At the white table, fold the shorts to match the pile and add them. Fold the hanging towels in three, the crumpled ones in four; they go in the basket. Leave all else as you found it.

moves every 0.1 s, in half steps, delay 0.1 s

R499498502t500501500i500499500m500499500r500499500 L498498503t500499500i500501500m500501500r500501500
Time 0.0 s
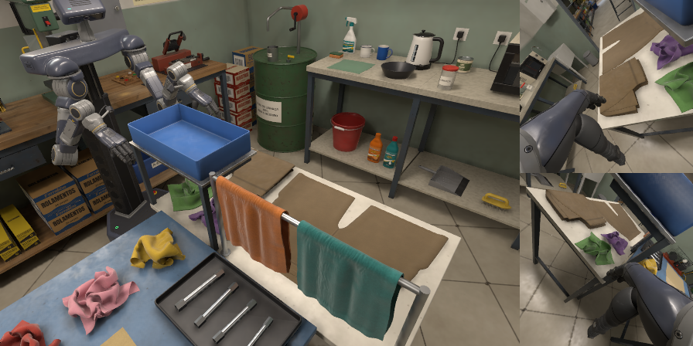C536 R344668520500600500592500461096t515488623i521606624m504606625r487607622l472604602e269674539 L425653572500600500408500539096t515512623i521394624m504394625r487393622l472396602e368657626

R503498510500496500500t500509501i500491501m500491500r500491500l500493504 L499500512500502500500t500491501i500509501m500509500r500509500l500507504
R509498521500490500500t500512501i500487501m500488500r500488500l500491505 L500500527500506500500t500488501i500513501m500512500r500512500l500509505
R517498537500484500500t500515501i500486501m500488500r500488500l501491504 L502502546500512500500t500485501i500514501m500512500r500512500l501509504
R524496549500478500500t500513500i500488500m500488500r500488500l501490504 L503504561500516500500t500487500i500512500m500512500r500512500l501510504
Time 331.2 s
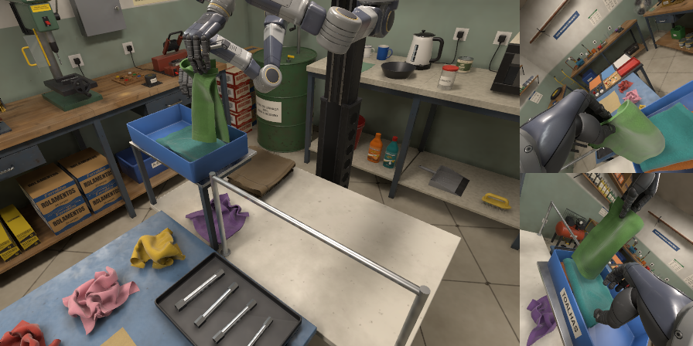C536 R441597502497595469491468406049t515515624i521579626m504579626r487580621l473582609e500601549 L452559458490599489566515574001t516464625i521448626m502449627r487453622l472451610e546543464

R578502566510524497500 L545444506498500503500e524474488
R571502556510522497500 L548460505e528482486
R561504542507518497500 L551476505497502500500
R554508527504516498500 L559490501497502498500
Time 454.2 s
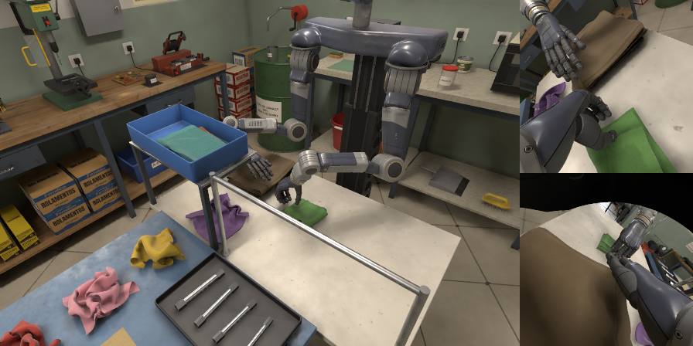C536 R482695519509599489564486424030t556604574i527644596m504654602r482645597l460623585e528665560 L518700479510599490570486430027t515474624i521433625m504433625r487432622l472430609e603661474

R493492517e484504528 L487494515507500507500
R495494514e486502522 L490488510507500507500
R496494512e490500517 L494480508507500507500
R497494510e492500514 L495472506505500506500
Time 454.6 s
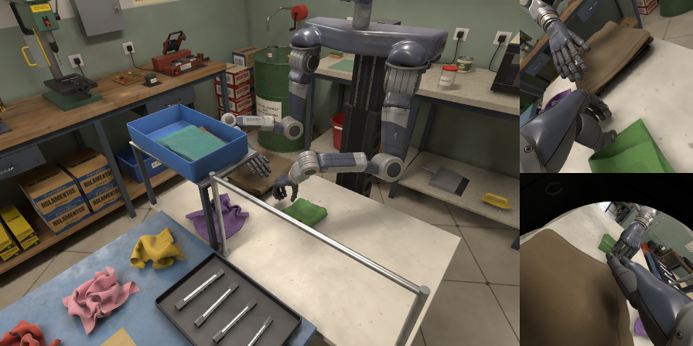C536 R480694523509599489564486424030t556604574i527644596m504654602r482645597l460623585e525666567 L515699483504600496571495430027t515474624i521433625m504433625r487432622l472430609e603662475

R499496509e493500510 L496470505505500504500
R501498506e495500506 L499474504503500502500
R500498503 L502480501
hold
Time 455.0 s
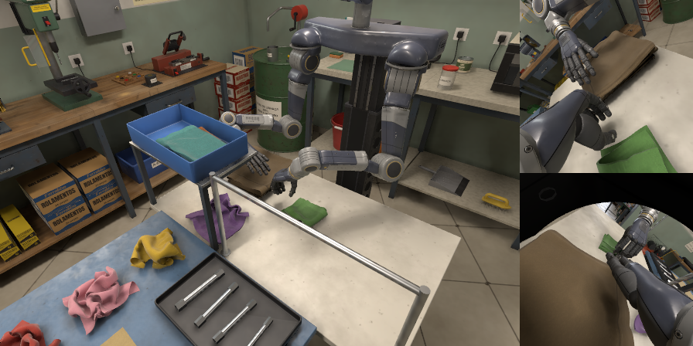C536 R479693525509599489564486424030t556604574i527644596m504654602r482645597l460623585e524666570 L513693484500600500571500429027t515474624i521433625m504433625r487432622l472430609e602661474

R502498501 L502496501
hold
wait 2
Rt510492505i497495506m500492508r500498502
Rt522467521i493484516m499457524r501479516l500494507
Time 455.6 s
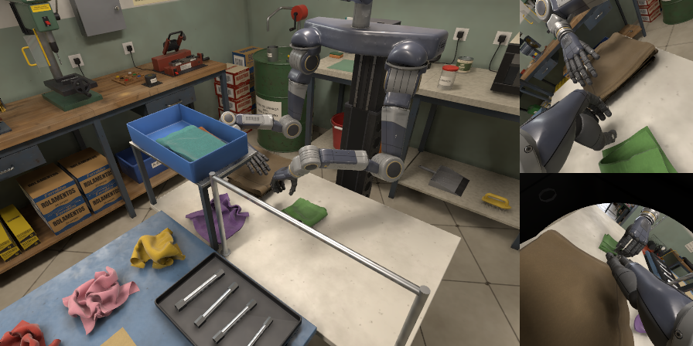C536 R479693525509599489564486424030t556604574i527644596m504654602r482645597l460623585e524666570 L513692484500600500571500429027t515474624i521433625m504433625r487432622l472430609e602661474

Rt514438538i491476520m500410510r504428519l506458520
Rt479416544i491469520m502406470r507403484l515424501
Rt441416529i495477512m503440452r506427454l516430471
Rt447446511m502481466r503470455l504461457
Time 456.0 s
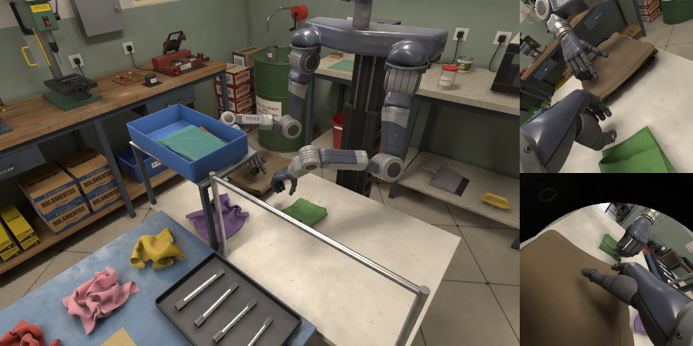C536 R479693525509599489564486424031t571545613i517619618m504562612r486570614l473577603e524666570 L513692484500600500571500429027t515474624i521433625m504433625r487432622l472430609e602661474

Rt469472498r501495480l505491475
Rt488490497m500499494r501499493l504500490
Rm500500496r500500495l503501496
hold
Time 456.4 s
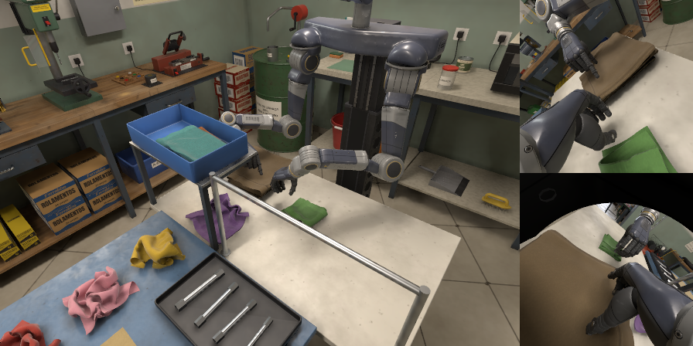C536 R479693525509599489564486424068t518489623i516602625m506543577r490540569l477538562e524666570 L513692484500600500571500429027t515474624i521433625m504433625r487432622l472430609e602661474

hold
hold
hold
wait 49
R506488495500506500500t500513502i500492501 L511494491502500501500t500508500i500491500m500491500r500491500l500491500
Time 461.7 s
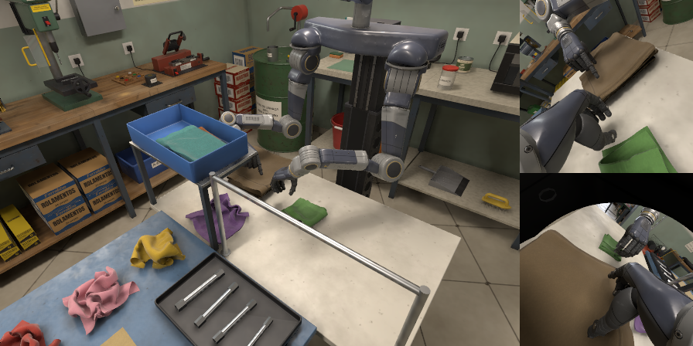C536 R479693525509599489564486424070t515488623i516603625m506543575r490540566l479539559e524666570 L513692484500600500571500429027t515474624i521433625m504433625r487432622l472430609e602661474

R512476487502512501500t500517502i500488501 L521486481t500511500i500488500m500488500r500488500l500488500
R521466478502520501500t500515501i500490500 L531480471502498504500t500510500l500491500
R527460473500524500500t500510500 L539476464502498504500l500496500
R532458469500528500500t500510499i500493499 L544476460503500502500
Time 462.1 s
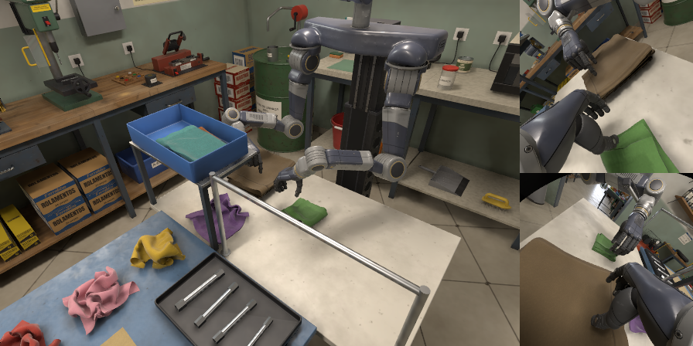C536 R482688521507599489555487418047t515505625i516590626m506543575r490540566l479539559e526667570 L518689479498600501571502430048t515484624i521422625m504421625r487421622l472419609e605662474

R536460464500530500500t500512500i500489500 L545476458505500504500
R537466463498530499500t500511500i500489500 L545480458505498504500
R540474462498530499500t500510500i500489500 L543484457503498502500
R544482463497532500500t500508500i499488500 L542488459504500505500
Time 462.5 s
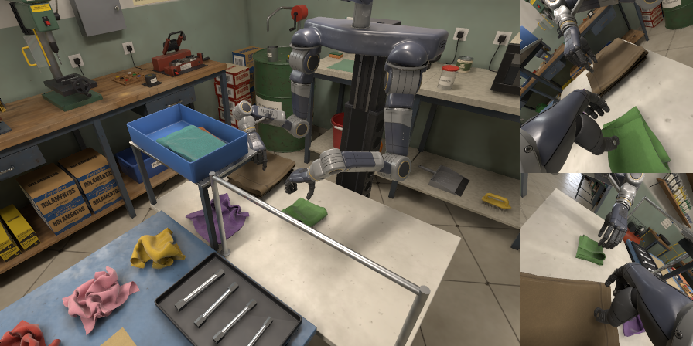C536 R489680513505599488535487407028t515518625i516579626m506543575r490540566l479539559e533668573 L527684470496600504572506431050t515486624i521421625m504421625r487420622l472418609e610663476

R546490464497532500500t500508500i500489500 L542494459504500505500
R549498464496530499500t501508498i501490498m500500499r500500499l500500499 L543498462505500504500
R551504460496530499500t500501500i500497500m500501500r501500500l500499500 L541498461505500504500
R555508458493530500500t500506498i500492498m500500499l501500500 L541498461505500504500e517496493
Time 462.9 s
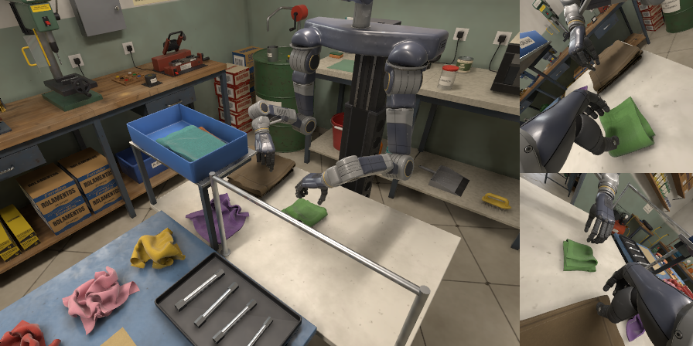C536 R499678505502599485513485402011t516528624i516565625m506543574r490540566l479539559e541668580 L536683461492599508572511431050t515486624i521421625m504421625r487420622l472418609e613663477

R559508459490530500500t501518495i502481494m500500497r500500498l500500498 L541500461504500505500e517496490
R561510460490530500500t500502500i500497500m500500501r499500500l500501500 L539500464504500505500
R562512459490530500500t500493502i499509502l500500501 L536500464505500504500
R562512459489530502500t499489503m500500502 L533500467505500504500
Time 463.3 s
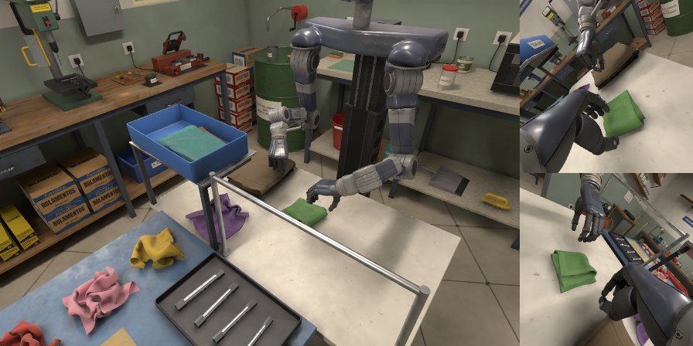C536 R512681495498598479490479403000t516536622i516556623m506544573r490540565l479539558e548667591 L545683452488599511571517432050t515486624i521421625m504421625r487420622l472418609e617663476

R561514460489530502500i499507501r500500501 L531500471505500506500
R561518463488528503500 L530500472505500506500
R563522464488528503500 L528502476504500505500
R566526466485528504500 L526504477505500504500
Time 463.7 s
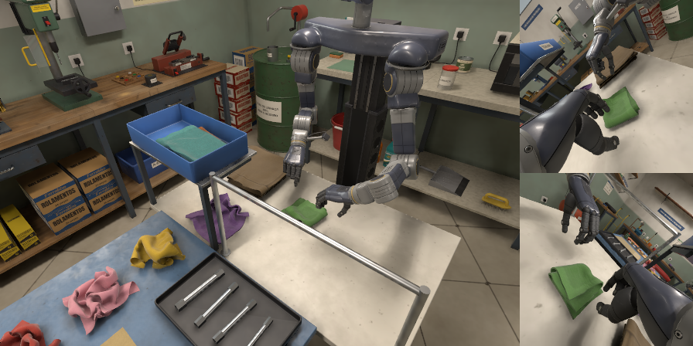C536 R525684486491596473470471409013t515527624i515566625m506544575r490540566l479539560e549665597 L551683445484597515570522432050t515486624i521421625m504421625r487420622l472418609e619662474

R567530469484528505500 L522506479506500505500
R565532475485524507500 L520510482505500506500
R558532478485522507500 L518510486505500506500
R547526482488518506500 L513508489504500505500
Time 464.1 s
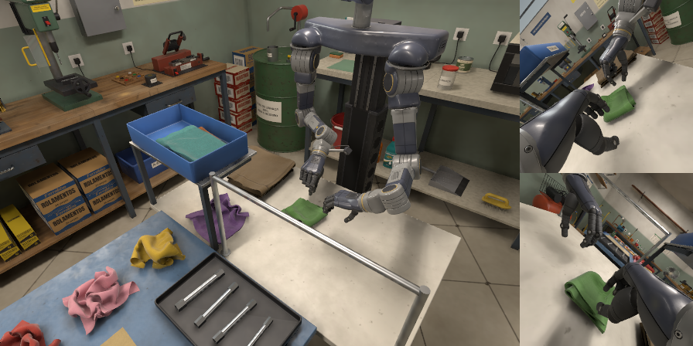C536 R539691479481592466456461419013t515527624i515566625m506544574r490540566l479539560e545666595 L556685441479596520569529434050t515486624i521421625m504421625r487420622l472418609e620661473

R535518489489514505500 L507506493
R518510496493508503500
L500500503500500500500
hold
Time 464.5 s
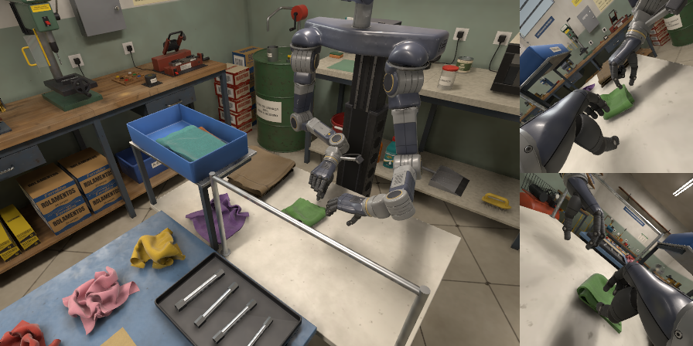C536 R545695476474589462451454426013t515527624i515566625m506544574r490540566l479539560e540668588 L557686439478595521569531434050t515486624i521421625m504421625r487420622l472418609e620661472

L500498503
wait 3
R498498503
hold
hold
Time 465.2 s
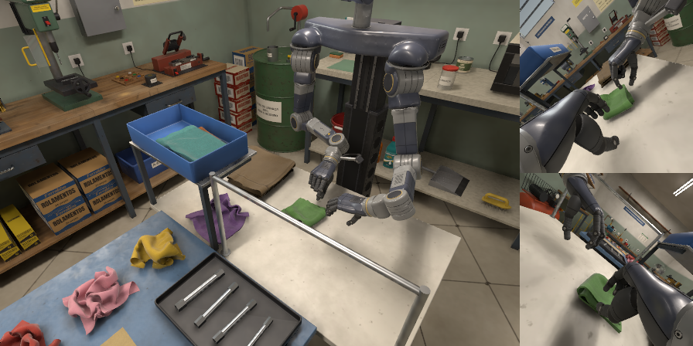C536 R545695476475589462451455426013t515527624i515566625m506544574r490540566l479539560e540668588 L557686439478595521569531434050t515486624i521421625m504421625r487420622l472418609e620661472

hold
R500502497500502500500
R500504493
R500506490499502502500
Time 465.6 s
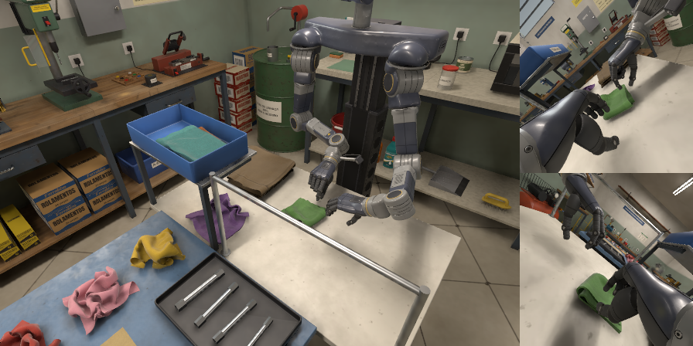C536 R545695475475589462450455426013t515527624i515566625m506544574r490540566l479539560e539668587 L557686439478595521569531434050t515486624i521421625m504421625r487420622l472418609e620661472

R498508489497504500500
R499512487497504500500
R498512486
R495514489
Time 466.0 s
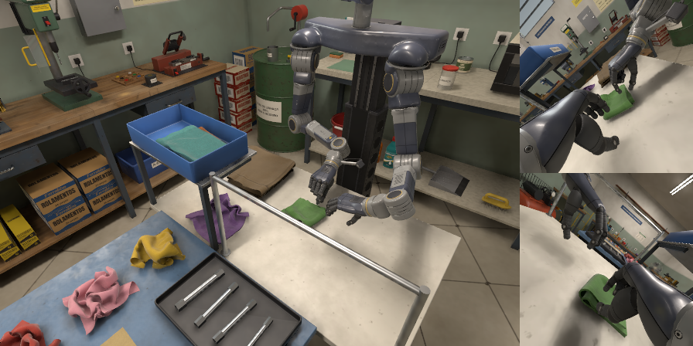C536 R545698472473588462449453428013t515527624i515566625m506544574r490540566l479539560e537668583 L557686439478595521569531434050t515486624i521421625m504421625r487420622l472418609e620661472

R494516491500502500500
R495516494
R495514494
R493510493
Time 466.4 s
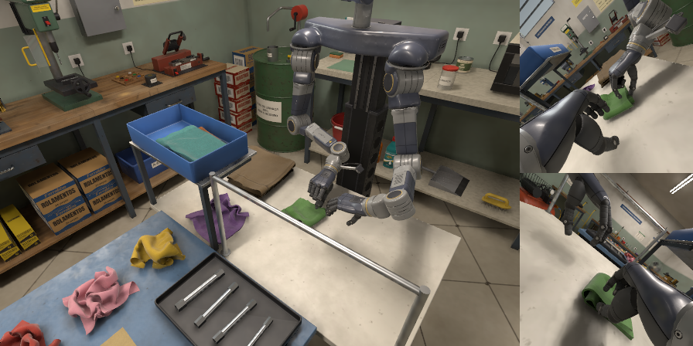C536 R544701470473588462448453429013t515527624i515566625m506544574r490540566l479539560e535668579 L557686439478595521569531434050t515486624i521421625m504421625r487420622l472418609e620661472

R493504490
R493500490
R493498493
R494498498
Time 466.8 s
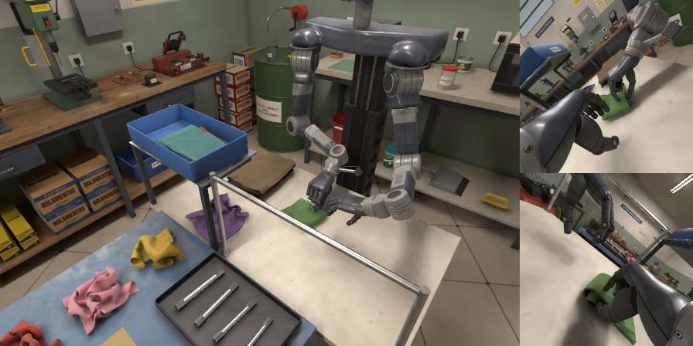C536 R542702467473588462448453429013t515527624i515566625m506544574r490540566l479539560e534668577 L557686439478595521569531434050t515486624i521421625m504421625r487420622l472418609e620661472

hold
hold
hold
Rt500506500i500496500
hold
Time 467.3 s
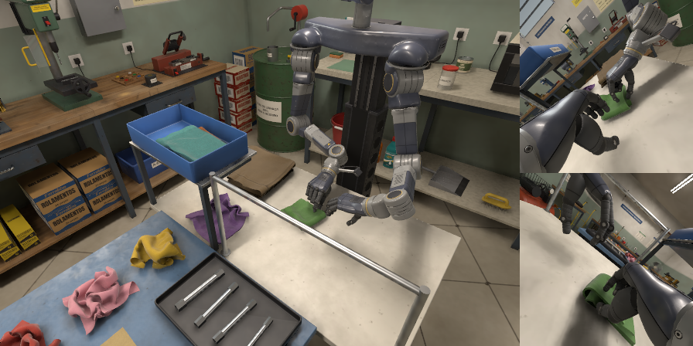C536 R541702467473588462448453429013t515527624i515566625m506544574r490540566l479539560e534668577 L557686439478595521569531434050t515486624i521421625m504421625r487420622l472418609e620661472

Rt500505500i500496500
Rt500505500i500496500
Rt500504500i500496500
Rt500504500i501496500
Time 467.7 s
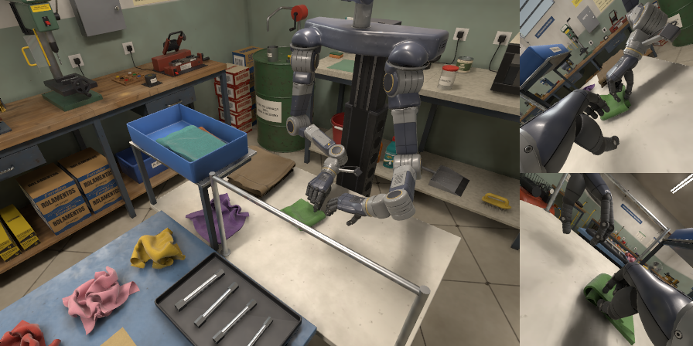C536 R541702467473588462448453429003t515534625i515561625m506544574r490540566l479539560e534668577 L557686439478595521569531434050t515486624i521421625m504421625r487420622l472418609e620661472

Rt500505500i501495500
Rt500505500
Rt500505500i500495500
Rt500506500i501494500
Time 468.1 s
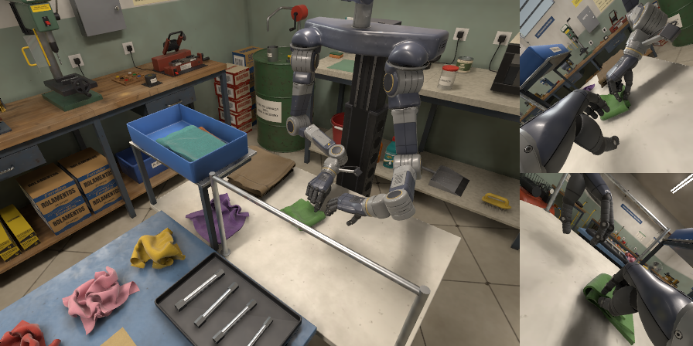C536 R541702467473588462448453429000t515538625i516557626m506544574r490540566l479539560e534668577 L557686439478595521569531434050t515486624i521421625m504421625r487420622l472418609e620661472

Rt500507499i501493499
Rt500508499i501491498
Rt500511496i501488496
Rt503526489i505473489m500500497r500500497l500500498
Rt505539479i509460478l501500497
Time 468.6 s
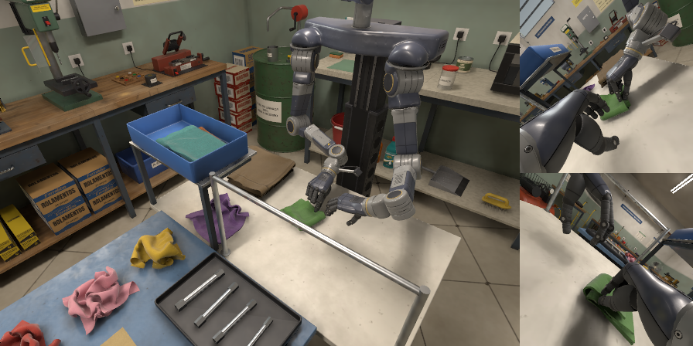C536 R541702467473588462448453429000t515539626i516556627m506544574r490540566l479539560e534668577 L557686439478595521569531434050t515486624i521421625m504421625r487420622l472418609e620661472

Rt506544475i510457474m500500497r500500497
Rm500500497r500500497l501501497
Ri509458474m500500497r500500497
R502498504m500500497r500500497l500500498
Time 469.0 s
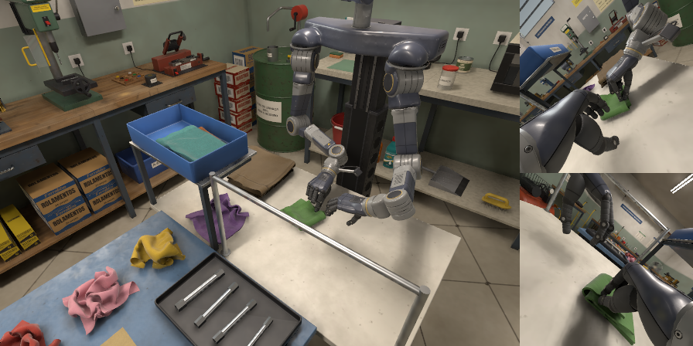C536 R541702467473588462448453429000t515540626i516554626m506544570r490540563l479539556e534668577 L557686439478595521569531434050t515486624i521421625m504421625r487420622l472418609e620661472

Rm500500497r500501497l500500498
Rm500500497l500500498
Rm500500497r500501497l500501498
R500498503m500500497l500501498
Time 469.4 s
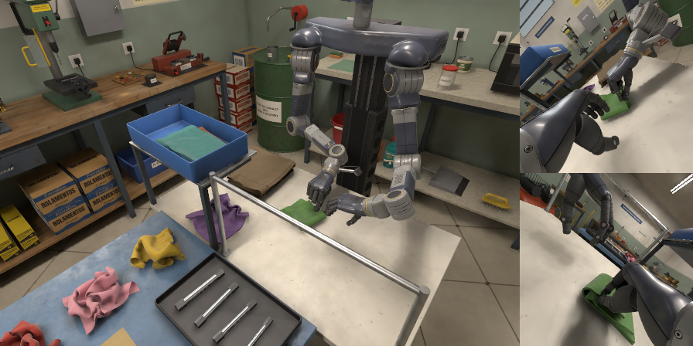C536 R542702467473588462448453429000t515540626i516554626m506544566r490541559l479540553e534668577 L557686439478595521569531434050t515486624i521421625m504421625r487420622l472418609e620661472

Rm500501498r500501498
Rm500501498l500501499
Rr500501499
Rr500501499
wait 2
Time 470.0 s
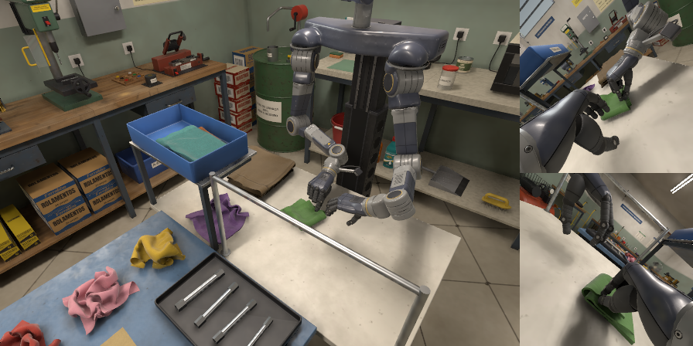C536 R542702467473588462448453429000t515540626i516554626m506545563r490542556l478542551e534668577 L557686439478595521569531434050t515486624i521421625m504421625r487420622l472418609e620661472

R499498504501500498500
R496500505504500498500
R493500507505500496500
R491500509506500495500
R490500510509500494500
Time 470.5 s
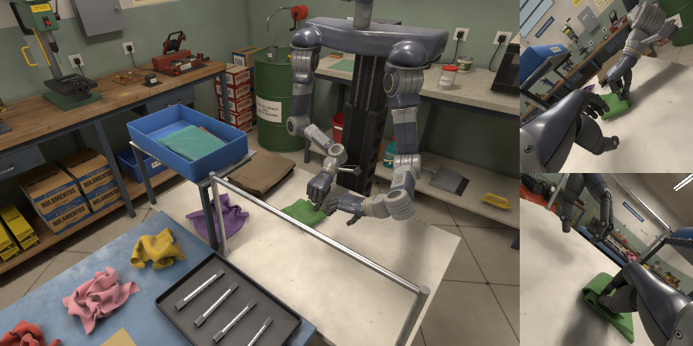C536 R541702468474590464447456427000t515540626i516554626m506545563r490542556l478542551e535668578 L557686439478595521569531434050t515486624i521421625m504421625r487420622l472418609e620661472

R490500510510500493500
R492502511510500493500
R491502513509500494500
R493502513506500495500
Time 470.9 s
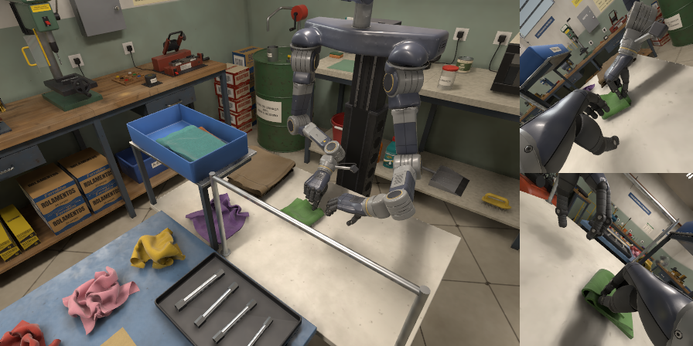C536 R539702470479593471445464425000t515540626i516554626m506545563r490542556l478542551e535668579 L557686439478595521569531434050t515486624i521421625m504421625r487420622l472418609e620661472

R493502513506500495500
R495502511505500496500
R497502508504500498500
hold
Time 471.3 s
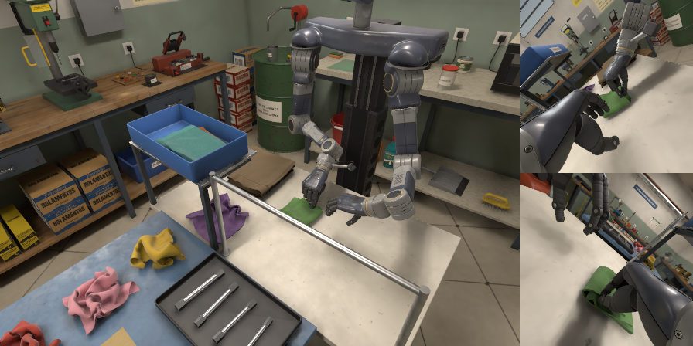C536 R538703472483595475444470423000t515540626i516554626m506545563r490542556l478542551e536668580 L557686439478595521569531434050t515486624i521421625m504421625r487420622l472418609e620661472

hold
R499498504
R499496504499500502500
R499492504
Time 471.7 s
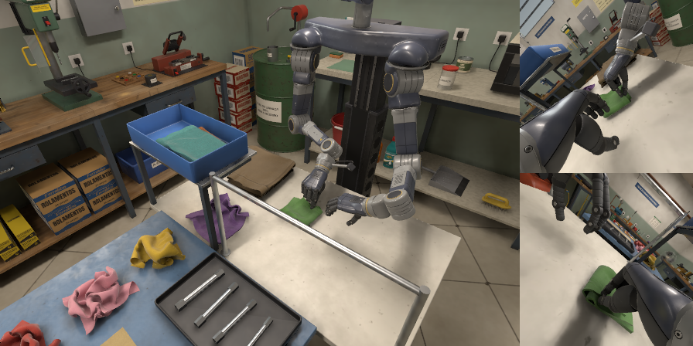C536 R538703473483596476444471423000t515539626i516554626m506545563r490542556l478542551e536668581 L557686439478595521569531434050t515486624i521421625m504421625r487420622l472418609e620661472

R500488503496500502500
R500486503
R502486504497500500500
R500490503499500502500
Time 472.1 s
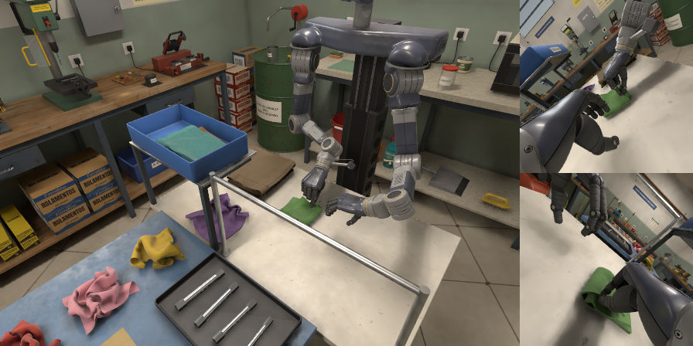C536 R538701473482595475444469423000t515540626i516554626m506545563r490542556l478542551e537668581 L557686439478595521569531434050t515486624i521421625m504421625r487420622l472418609e620661472

R500492503499500502500
hold
R500498503
hold
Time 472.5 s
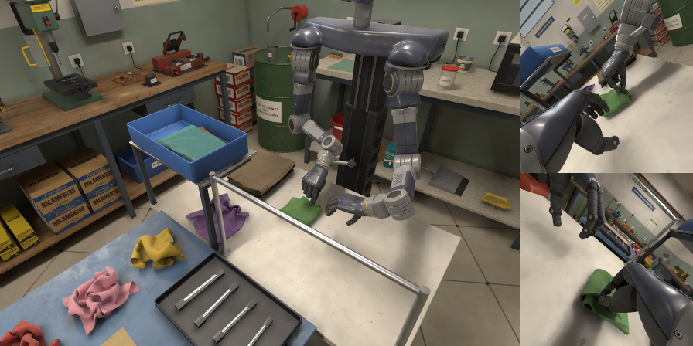C536 R538699473481595474444468423000t515540626i516554626m506545563r490542556l478542551e537668582 L557686439478595521569531434050t515486624i521421625m504421625r487420622l472418609e620661472

hold
R498498503500498500500
R494498505499496502500
R491500506499496502500
R488500506500494500500
R486500509501492498500
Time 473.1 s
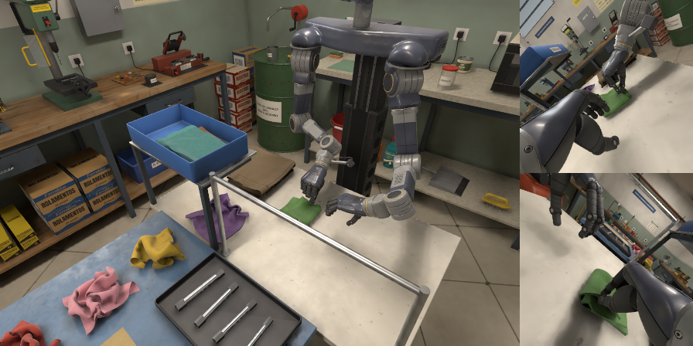C536 R537699473481594473446467422000t515540626i516554626m506545563r490542556l478542551e538668584 L557686439478595521569531434050t515486624i521421625m504421625r487420622l472418609e620661472

R486498509498492499500
R486500509498492499500
R486502509500492500500
R489502509500492500500
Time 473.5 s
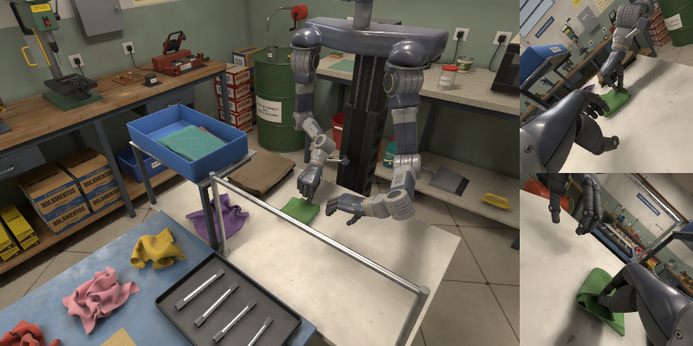C536 R534699475484595472451468419000t515540626i516554626m506545563r490542556l478542551e542668588 L557686439478595521569531434050t515486624i521421625m504421625r487420622l472418609e620661472

R489502509499494502500
R490502507499496502500
R494502505500496500500
R496500505
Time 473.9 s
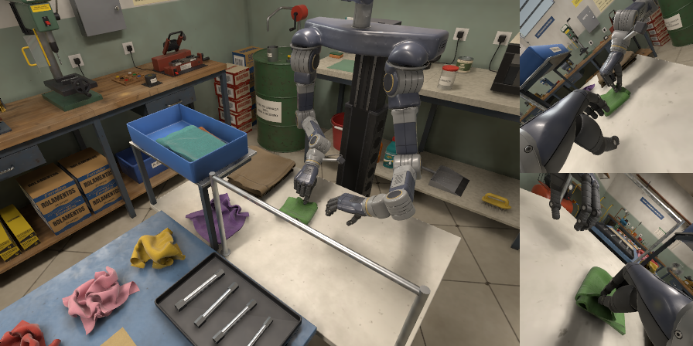C536 R531700476484594471455467417000t515540626i516554626m506545563r490542556l478542551e545667592 L557686439478595521569531434050t515486624i521421625m504421625r487420622l472418609e620661472

hold
hold
hold
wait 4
R500502503
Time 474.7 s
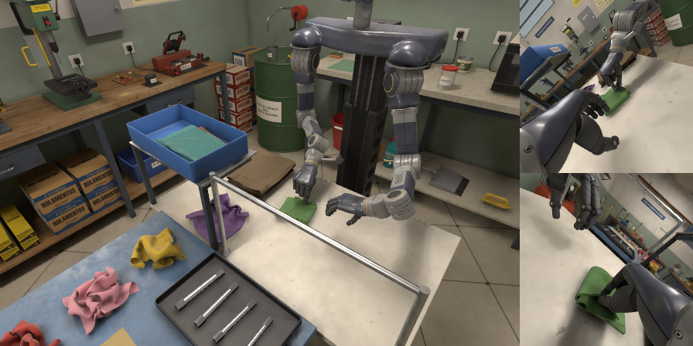C536 R531700477485595471456467416000t515540626i516554626m506545563r490542556l478542551e545667592 L557686439478595521569531434050t515486624i521421625m504421625r487420622l472418609e620661472

R500504503
R499506504
R499508504
R501506506
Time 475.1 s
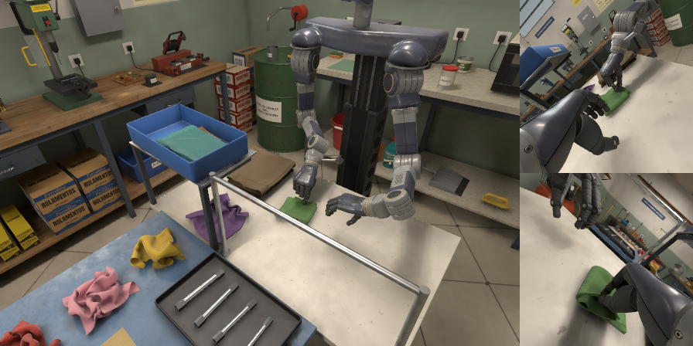C536 R531701477485595471456467416000t515540626i516554626m506545563r490542556l478542551e545667592 L557686439478595521569531434050t515486624i521421625m504421625r487420622l472418609e620661472

R499504504
R499502504
hold
hold
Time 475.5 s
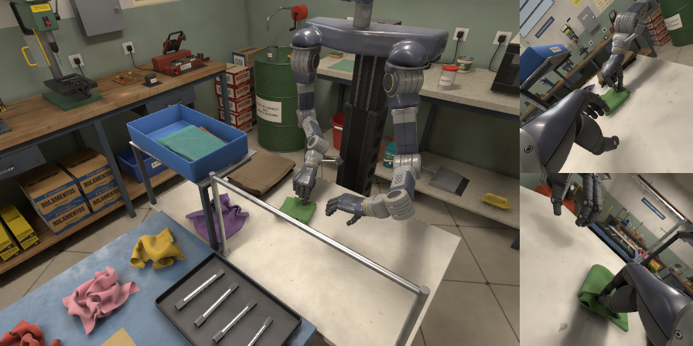C536 R531702477485595471456467416000t515540626i516554626m506545563r490542556l478542551e546667593 L557686439478595521569531434050t515486624i521421625m504421625r487420622l472418609e620661472

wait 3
Rt504536481i507465480m500500501r500500501l500500501
Rt502515492i503485493m500499506r500500503l501499504
Rt500494498i499509500m500498508r500498508l501498507
Rt499489499i498511499m500500506r500499506l500499504
Rt499488500i497512499m500500506r500499503
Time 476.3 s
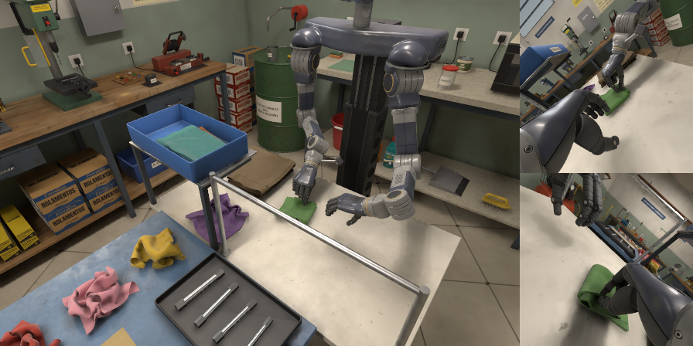C536 R531702477485595471456467416000t516538624i517555626m506543568r490542560l479540555e546667593 L557686439478595521569531434050t515486624i521421625m504421625r487420622l472418609e620661472

Rt499492500r500500502l500500502
Rt500496500i500502500m500500502
Rm500500501r500500502
Rr500500502
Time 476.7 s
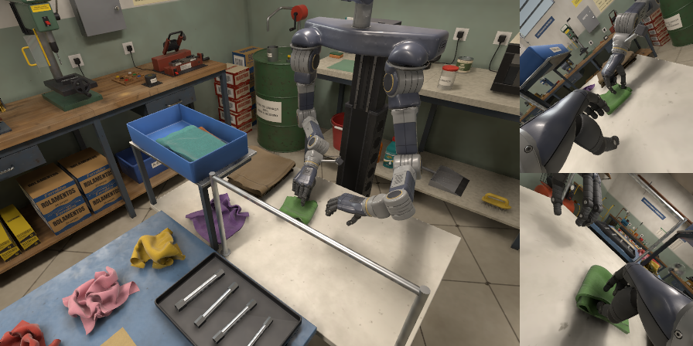C536 R531702477485595471456467416012t515528624i515566625m506544574r490541565l478540559e546667593 L557686439478595521569531434050t515486624i521421625m504421625r487420622l472418609e620661472

Rr500499501l501499501
R504494508t500499501
R507484517
R505472524
R497464528501500498500t500501500
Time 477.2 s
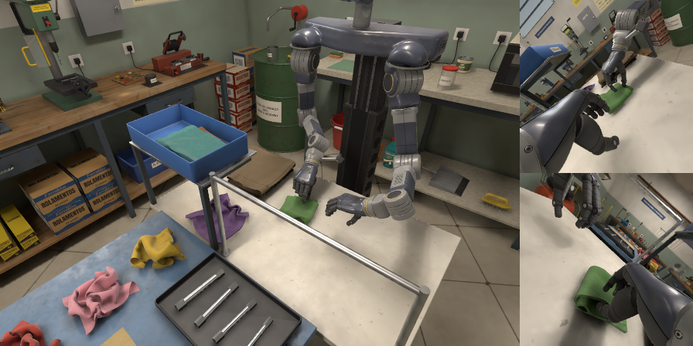C536 R532700479485595471456467416013t515527625i515566625m506543574r490540566l479539560e547666595 L557686439478595521569531434050t515486624i521421625m504421625r487420622l472418609e620661472

R487458532505500496500
R476454537508500496500
R467456538510500497500
R463458537510500497500
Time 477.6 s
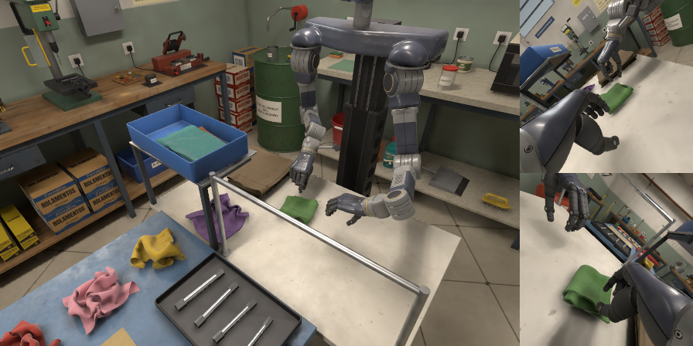C536 R528691487487596475455472415012t515527625i515566625m506543574r490540566l479539560e550665599 L557686439478595521569531434050t515486624i521421625m504421625r487420622l472418609e620661472

R461462536509500494500
R458466534508502496500
R454470533508502496500
R452472532508502496500
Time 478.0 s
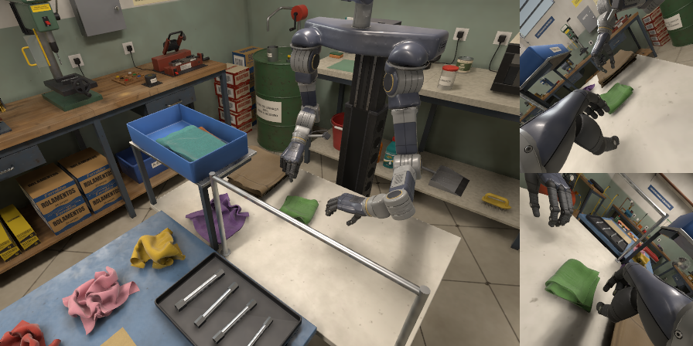C536 R519683494490598481454479414012t515528625i515566625m506543574r490540566l479539560e552665599 L557686439478595521569531434050t515486624i521421625m504421625r487420622l472418609e620661472

R452474529507502497500
R453478528507504497500
R458484524
R467490518504502498500
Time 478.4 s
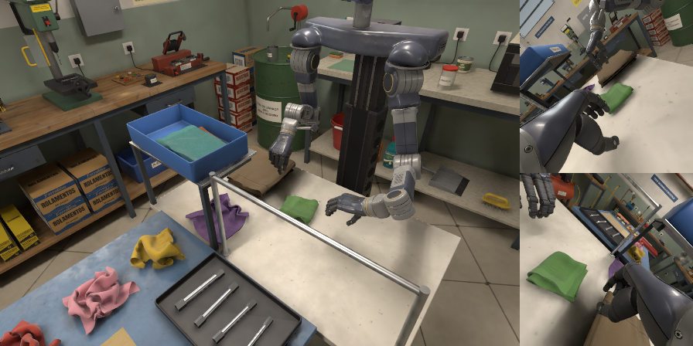C536 R509678500493599487451485414012t515528625i515566625m506543574r490540566l479539560e551666595 L557686439478595521569531434050t515486624i521421625m504421625r487420622l472418609e620661472

R480494510
hold
hold
hold
R500500503
